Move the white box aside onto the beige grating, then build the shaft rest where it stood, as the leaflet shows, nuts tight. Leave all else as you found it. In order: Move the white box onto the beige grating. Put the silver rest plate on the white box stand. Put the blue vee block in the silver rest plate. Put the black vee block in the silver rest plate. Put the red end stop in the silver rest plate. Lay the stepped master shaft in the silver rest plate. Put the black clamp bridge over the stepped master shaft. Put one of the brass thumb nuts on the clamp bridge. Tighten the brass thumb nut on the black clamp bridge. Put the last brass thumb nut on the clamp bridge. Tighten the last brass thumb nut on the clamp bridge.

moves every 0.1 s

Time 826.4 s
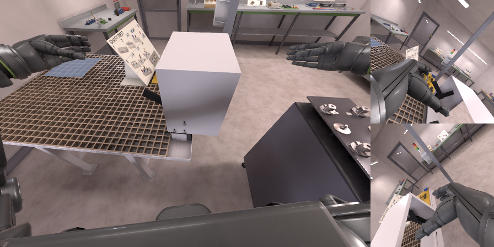C552 R573539343411521539544524587080t513490603i518589604m503590605r489590602l476588586e621579256 L433535337592519535536502407080t513510603i518411604m503411605r489410602l476412586e382589259

R500499499 L500499499
Le493492493
Le482479481
Le474467471
Le472458466
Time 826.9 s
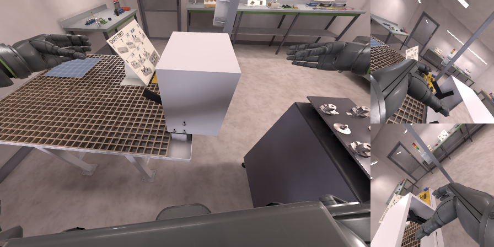C552 R573539343410521539544524587080t513490603i518589604m503590605r489590602l476588586e621579255 L433535338592519535536502407080t513510603i518411604m503411605r489410602l476412586e377584255

Le475454466
Le479452468
Le485460475
hold
hold
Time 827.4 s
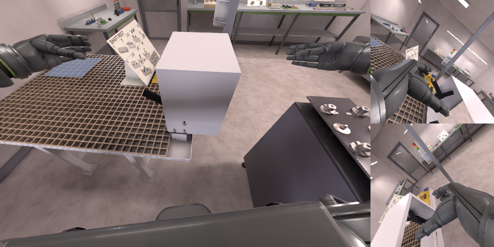C552 R573539343410521539544524587080t513490603i518589604m503590605r489590602l476588586e621579256 L433535338592519535536502407080t513510603i518411604m503411605r489410602l476412586e370567244

hold
hold
hold
R500498498 L500498498
R500493498e500494500 L500494498e500493499
R500487498e500487500 L500487498e500487499
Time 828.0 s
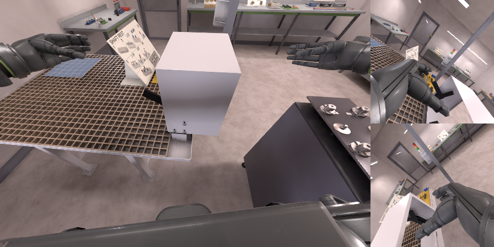C552 R573539343410521539544524587080t513490603i518589604m503590605r489590602l476588586e621579256 L433535338592519536536502407080t513510603i518411604m503411605r489410602l476412586e369567243

R500479499e500480500 L500480499e500479500
R500473498e500474500 L500473498e500476502
R500467499e501468501 L500467499e501474504
R500465499e502465501 L500465499e501472504
R499467499e501467501 L500467499e501472503
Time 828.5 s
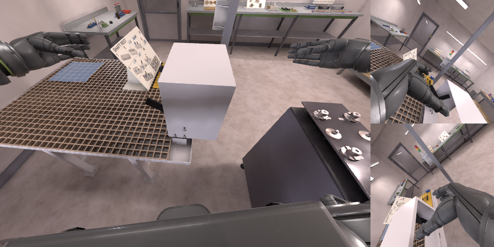C552 R573538343411521539544524587080t513490603i518589604m503590605r489590602l476588586e621579256 L433533338592519535536502407080t513510603i518411604m503411605r489410602l476412586e369568244

R499469499e500470500 L500469499e500471501
R500469498e500470500 L499469498e500470501
R500471498e500471500 L499470498e500471500
R500471498e500471500 L500471498e500472501
R500473499e500472500 L500472499e500473500
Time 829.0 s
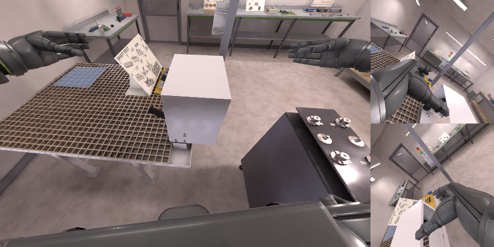C552 R573537343411521539544524587080t513490603i518589604m503590605r489590602l476588586e621579256 L432533338592519535536502407080t513510603i518411604m503411605r489410602l476412586e370568244

R500472499e500472500 L500472499e500473500
R500472499e500472500 L500472499e500472500
R500471498e500472500 L500472498e500472500
R500471498e500471500 L500471498e500473501
R500471498e500471500 L500471498e500473501
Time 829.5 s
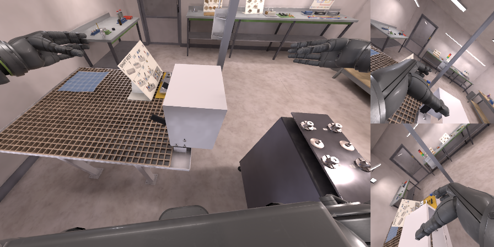C552 R573538343411521539544524587080t513490603i518589604m503590605r489590602l476588586e621579256 L433533337592519535536502407080t513510603i518411604m503411605r489410602l476412586e369568244

R500472499e500472500 L500472499e500473501
R500472499e500472500 L500472499e500473501
R500472499e500472500 L500472499e500473500
R500475498e499475499 L499475498e500472498
R500480498e498480499 L500480498e499474496
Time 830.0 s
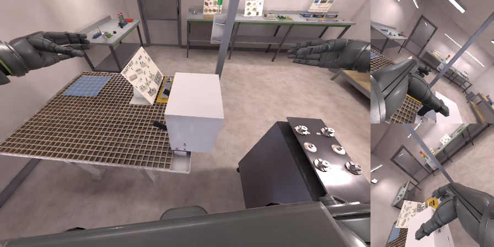C552 R573538343411521539544524587080t513490603i518589604m503590605r489590602l476588586e621579256 L433534338592519535536502407080t513510603i518411604m503411605r489410602l476412586e369568244

R500487498 L500488498e499481496
Le500491499
hold
hold
hold
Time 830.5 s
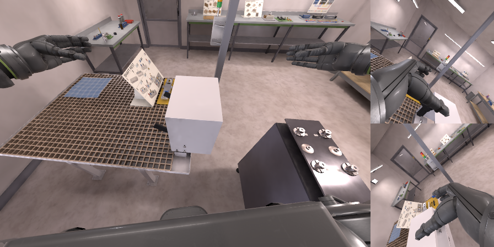C552 R573539343411521539544524587080t513490603i518589604m503590605r489590602l476588586e621579256 L433535338592519535536502407080t513510603i518411604m503411605r489410602l476412586e369566243

hold
hold
B500499500
B500494497
B501484493
B501472488
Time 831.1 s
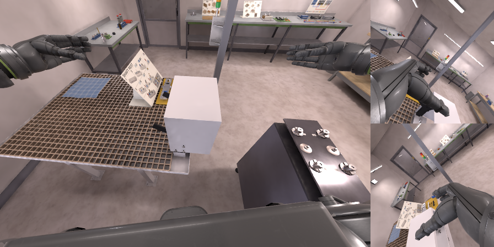C552 R573539343411521539544523587080t513490603i518589604m503590605r489590602l476588586e623579256 L433535338592518535536502407080t513510603i518411604m503411605r489410602l476412586e371566244

B501462484
B501453480
B501446477
L502498498 B501442475
B501440473
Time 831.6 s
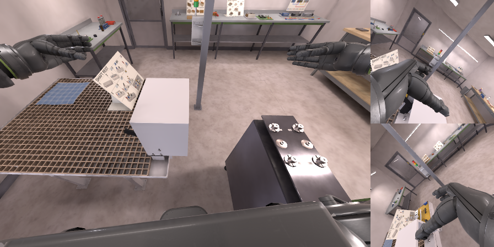C552 R573539343411521539544524587080t513490603i518589604m503590605r489590602l476588586e621580255 L433535337592519535536502407080t513510603i518411604m503411605r489410602l476412586e369566243

B501439473
B501440474
B501444476
B501451479
B501459482
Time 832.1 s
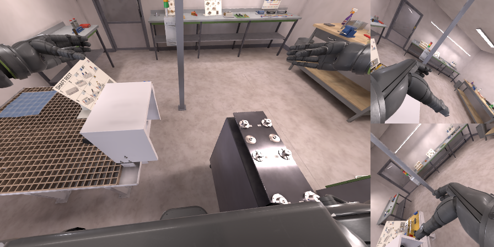C552 R573540343410521539544524587080t513490603i518589604m503590605r489590602l476588586e619579255 L432535337592519535536502407080t513510603i518411604m503411605r489410602l476412586e368566242

B501468486
B501478491
R494498498
hold
hold
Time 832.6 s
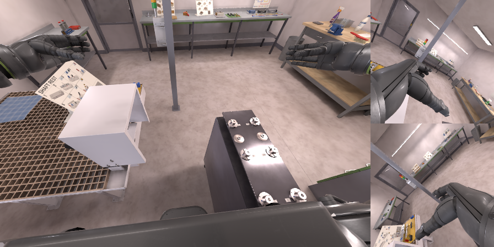C552 R572539343410521539544524587080t513490603i518589604m503590605r489590602l476588586e620579256 L432535337592519536536502407080t513510603i518411604m503411605r489410602l476412586e368566242

hold
hold
hold
hold
hold
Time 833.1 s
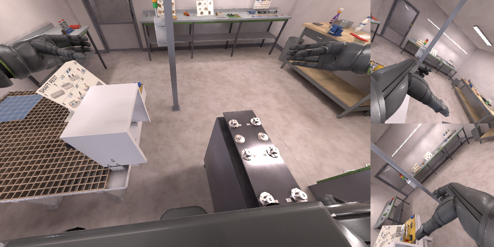C552 R573539343411521539544524587080t513490603i518589604m503590605r489590602l476588586e621579256 L433535337592519535536502407080t513510603i518411604m503411605r489410602l476412586e369566243

hold
hold
hold
hold
hold
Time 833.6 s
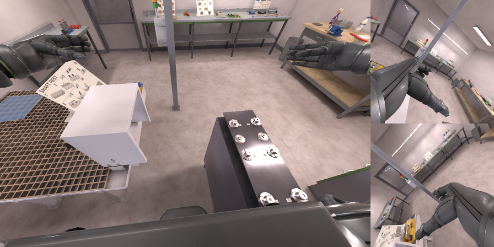C552 R573539343411521539544524587080t513490603i518589604m503590605r489590602l476588586e621579256 L433535337592519535536502407080t513510603i518411604m503411605r489410602l476412586e370566243

hold
B501500500
B504500500
B508500500
B512500499
